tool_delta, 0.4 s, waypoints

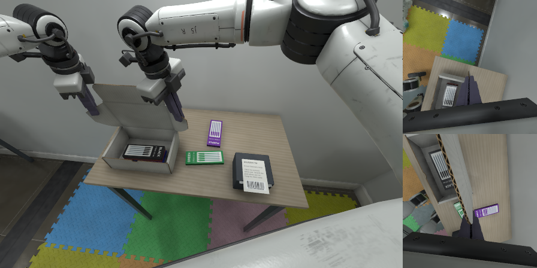R -73 351 369, 18 98 8, 49 -16 86, 2. L -366 352 399, -17 98 11, -29 -16 94, 2. Base. Head -14 50. Camera 547, 0 77 64, 100 0 0

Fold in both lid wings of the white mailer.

R509473498514500575498 L490473499515500426498 E500500
